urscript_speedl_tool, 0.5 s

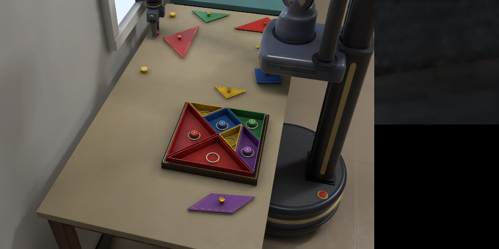R -160 1054 1737, 0 100 0, 14 0 99, 46. Base. Camera 1075, -1 68 73, 100 2 0

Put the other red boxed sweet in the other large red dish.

speedl(in_tool([0.001, -0.001, 0.001, 0.00, 0.00, 0.00]), a=5)
rq_move(193)
set_base([0.000, 0.000, 0.000])
